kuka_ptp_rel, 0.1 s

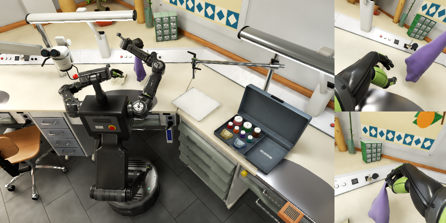R joints 114 21 -80 81 49 -97 103, 629 -112 346, 54 15 -83, 64 -72 29, 0, tips 17 54 119, 25 58 126, 5 43 119, -10 43 56, -22 42 51. L joints 72 40 -67 122 33 -70 125, 532 35 147, 35 -74 -57, -90 -43 1, 30, tips 15 -24 124, 24 -69 125, 6 -69 125, -10 -40 66, -21 -39 60. Torso joints 354. Base. Camera -938 -536 1235, 69 10 -71, 8 -99 -6

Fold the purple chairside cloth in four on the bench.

R: PTP_REL {A1 -0.41, A2 1.46, A3 0.59, A4 1.78, A5 0.25, A6 2.08, A7 -2.08}
L: PTP_REL {A1 -0.33, A2 0.71, A3 0.18, A4 -0.17, A5 0.56, A6 1.64, A7 -0.93}
